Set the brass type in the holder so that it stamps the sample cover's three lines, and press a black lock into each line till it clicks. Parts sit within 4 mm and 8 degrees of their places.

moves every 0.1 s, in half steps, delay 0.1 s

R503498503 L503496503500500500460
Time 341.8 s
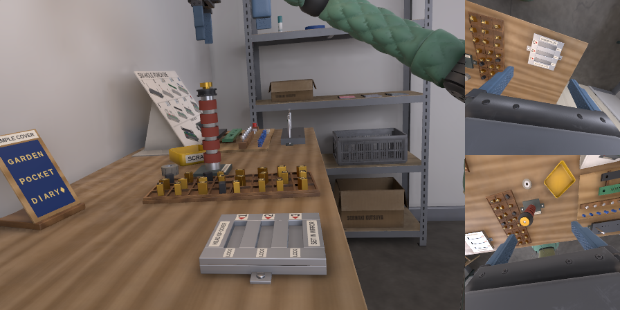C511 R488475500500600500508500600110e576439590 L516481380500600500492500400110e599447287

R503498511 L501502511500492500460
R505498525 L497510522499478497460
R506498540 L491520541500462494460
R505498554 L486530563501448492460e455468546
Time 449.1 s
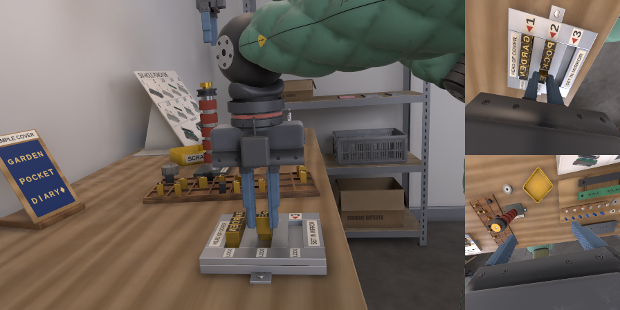C511 R490475525500600500508500600110e586445605 L512545371500600500599500486017e594479276

L504504508
L503506505
L503508503
L503508503
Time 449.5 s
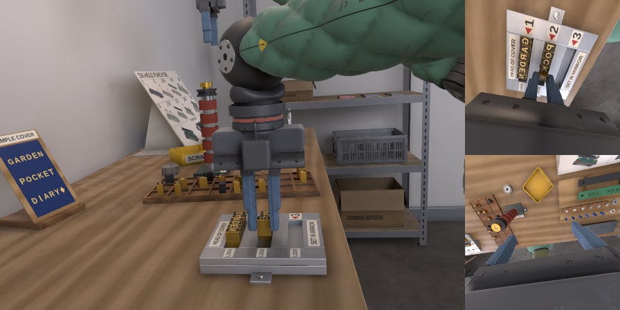C511 R490475525500600500508500600110e586445605 L512546372500600500599500486017e594479276

L503508503
L501506503
L501502503
hold
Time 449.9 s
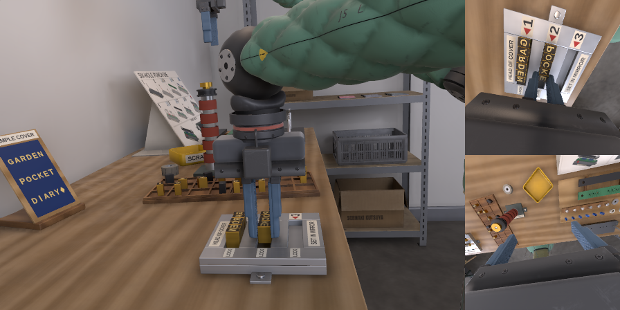C511 R490475525500600500508500600110e586445605 L512549372500600500599500486017e593480276

hold
L502496501500500500512
hold
hold
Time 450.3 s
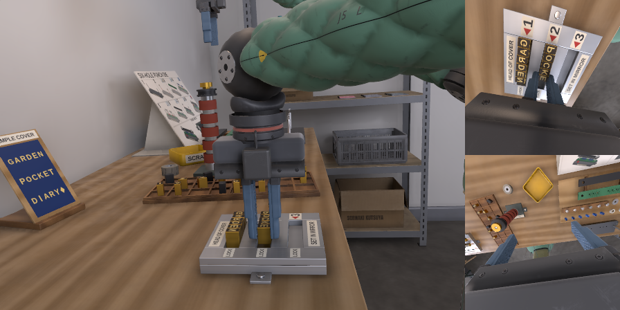C511 R490475525500600500508500600110e586445605 L512549372500600500599500486017e593480276

L503496503
hold
hold
L502482501
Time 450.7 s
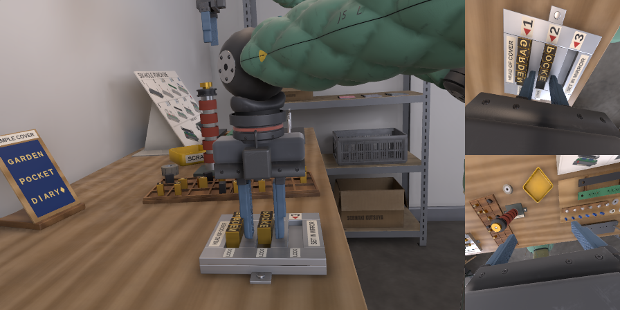C511 R490475525500600500508500600110e586445605 L512549373500600500599500486029e593480276

L501464504
L499448521500504500500
L499444542500510500500e468460527
L495454572499514502500
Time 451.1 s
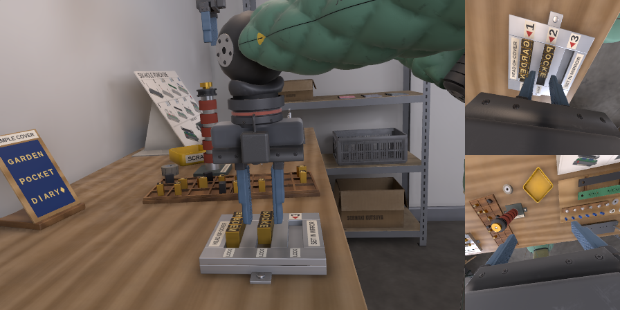C511 R490475525500600500508500600110e586445605 L512543374500600501599500485029e592478277

L492466601497516501500
L490486615498516499500e410454576
L488494620501516498500e408458581
L491496617502514501500e414466583
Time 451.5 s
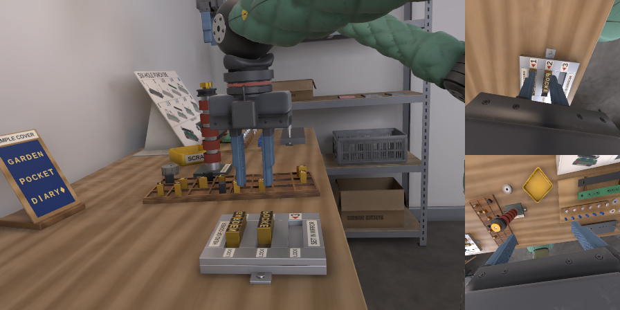C511 R490475525500600500508500600110e586445605 L510536393500600499597500474029e579468289

L491496617502514501500e414470590
L492498615500514500500e417476593
L490496619500516500500e417480599
L490500615502516501500e424486597
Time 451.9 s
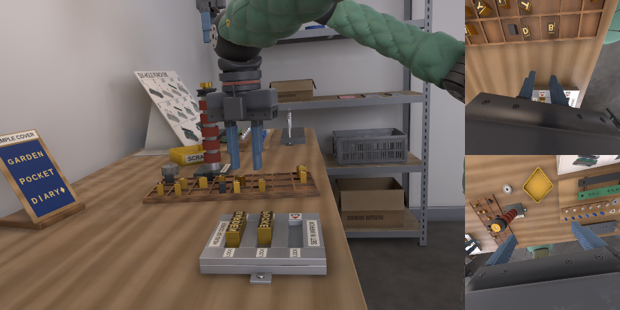C511 R490475525500600500508500600110e586445605 L507536421500600499593499462029e559459312

L490502606502516501500e433488594
L493510590502514501500e442500582
L496520570501514503500
L497526541501512503500
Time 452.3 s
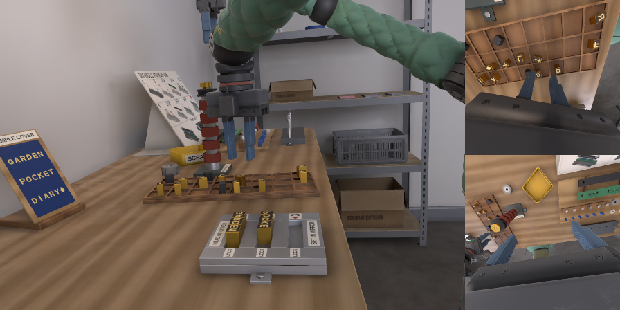C511 R490475526500600500508500600110e586445605 L506537441500600500588499453029e550456325

L500526513500510500500
L503516499
L503508497
L503502499
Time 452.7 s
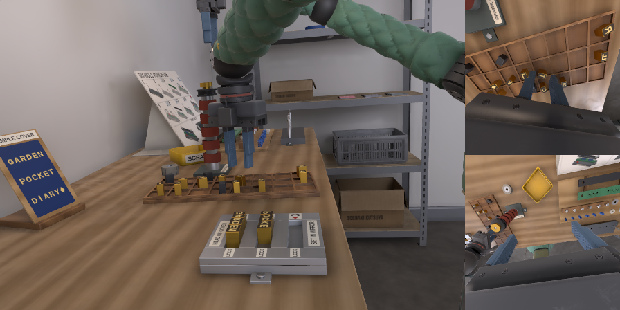C511 R490475526500600500508500600110e586445605 L505543447500600500585500447029e545459330

hold
hold
L501498498
hold
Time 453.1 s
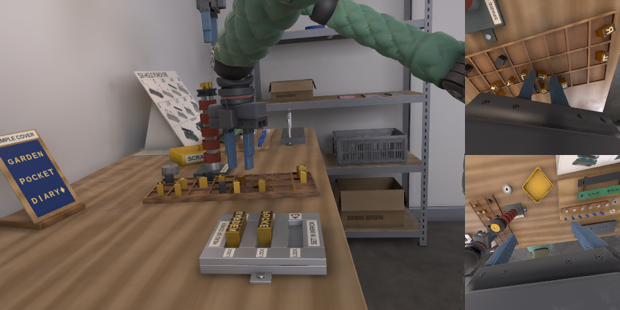C511 R490475526500600500508500600110e587445605 L505543447500600500585500447029e545459330

hold
L503498497
L502498494
hold
hold
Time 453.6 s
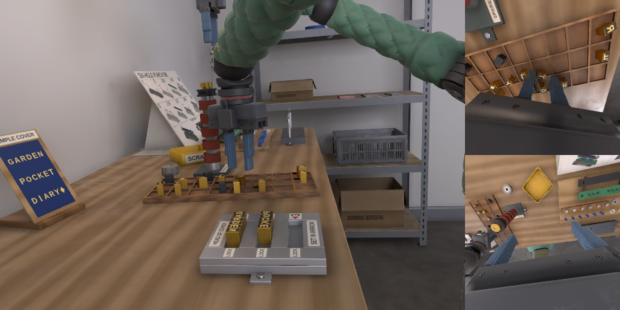C511 R490475526500600500508500600110e586445605 L505544446500600500585500447029e545459330

hold
L503508499500502500500
L503520499
L503524499
L503522499
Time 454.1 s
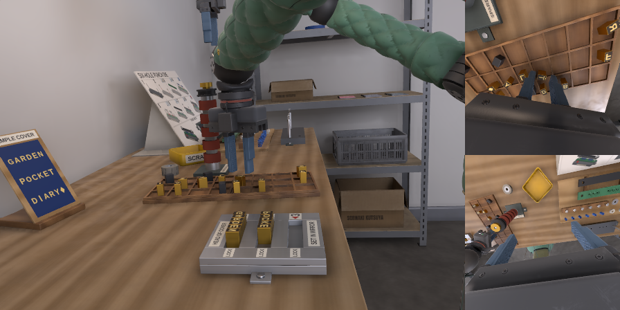C511 R490475526500600500508500600110e586445605 L505546446500600500584500447029e545461330

L503514499
L503508499
hold
hold
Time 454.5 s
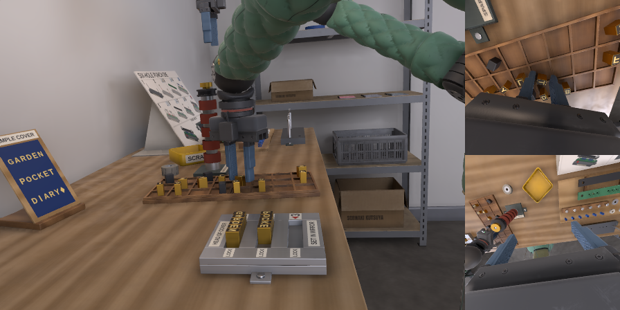C511 R490475526500600500508500600110e586445605 L505550446500600500584500446029e544463330

L501498498502502501471
hold
L501498498500500500500
L503496499
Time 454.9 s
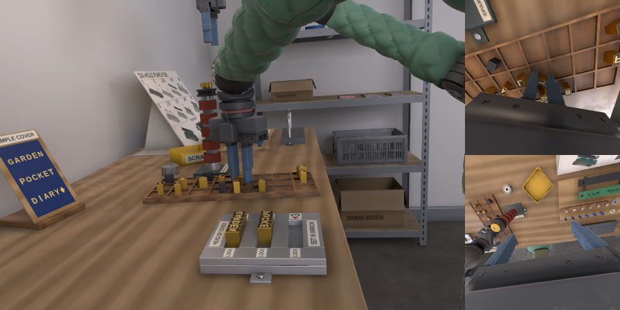C511 R490475526500600500508500600110e587445605 L505550446500600500584500446017e544463330

hold
hold
hold
L501484498e498496508
L501466496e503488505
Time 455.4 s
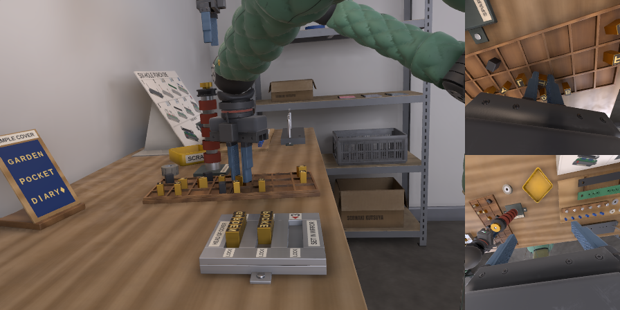C511 R490475526500600500508500600110e586445605 L505550446500600500584500446017e544463330

L502448492e509484499
L506440483500502500500
L506442464500514500500
L507450446500530500500
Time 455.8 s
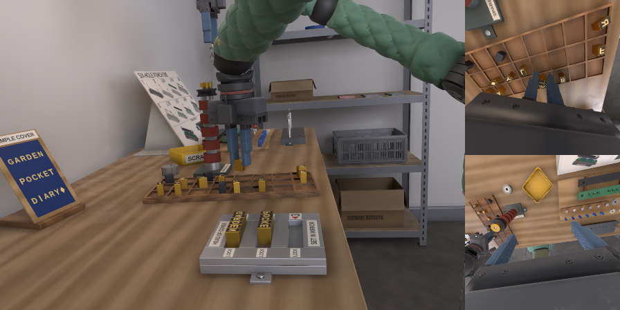C511 R490475526500600500508500600110e587445605 L505539444500600500583500445017e547458328

L508466431500548500500
L508480423500562500500e529528442
L509488421500572500500e533530439
L509494421500578500500e534536440
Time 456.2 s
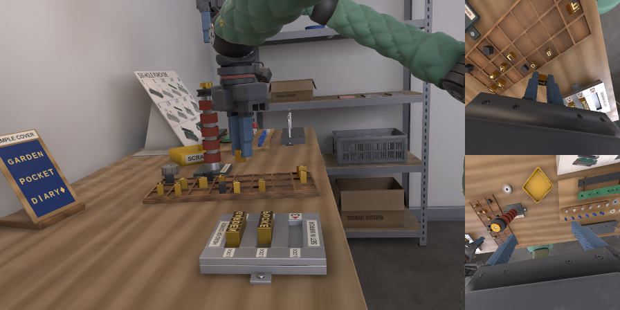C511 R490475526500600500508500600110e586445605 L506533429500600500556500417017e555461315

L510498419498582499500e534542442
L509498421498582499500e535540446
L509496421500582500500e538538447
L508496423500580500500e540536450
